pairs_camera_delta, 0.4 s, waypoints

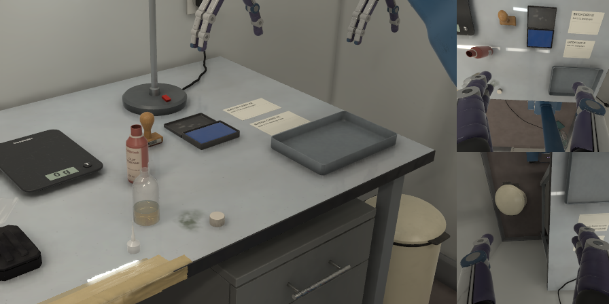R 349 -286 1565, -2 89 46, -77 28 -57, 126, tips 0 -75 146, 12 74 147, -12 74 147. L 2 -227 1275, -2 89 46, 77 -28 57, 126, tips 0 75 145, 12 -74 147, -12 -74 147. Camera 1404, 2 -89 -46

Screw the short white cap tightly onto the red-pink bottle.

R: position x=-12 y=+16 z=-8 rotation rx=-3.8 ry=+1.4 rz=+2.5 grip=-18 thumb thumb_x=+0 thumb_y=+12 thumb_z=+0 index index_x=+0 index_y=-12 index_z=+0 middle middle_x=+0 middle_y=-12 middle_z=+0 | L: position x=-7 y=+6 z=-3 rotation rx=+0.1 ry=-0.6 rz=+0.1 grip=-18 thumb thumb_x=+0 thumb_y=-12 thumb_z=+0 index index_x=+0 index_y=+12 index_z=+0 middle middle_x=+0 middle_y=+12 middle_z=+0
